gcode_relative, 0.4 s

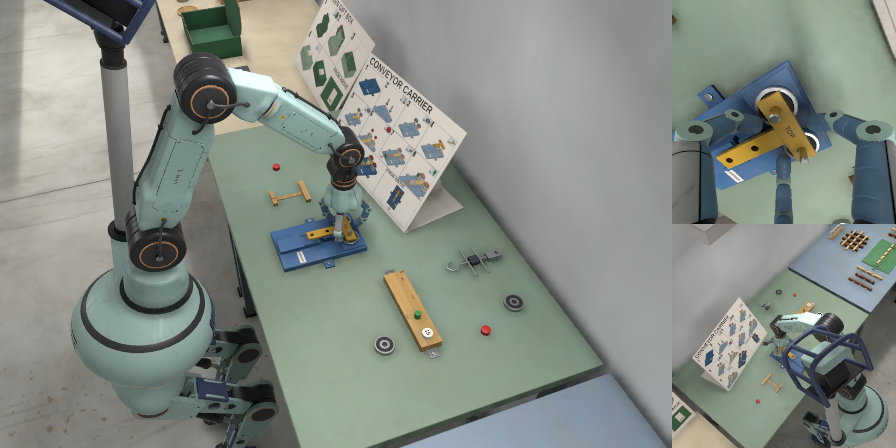R 398 3 36, -1 0 -100, 50 -86 0, 54, tips 0 -34 135, 31 18 138, -30 16 136. Base. Camera 45 -961 1105, 23 66 -72, 94 -33 0

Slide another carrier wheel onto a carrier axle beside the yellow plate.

G91 G1 X-2.2 Y-36.3 Z36.9 A-2.1 B-9.4 C3.5 S54.4
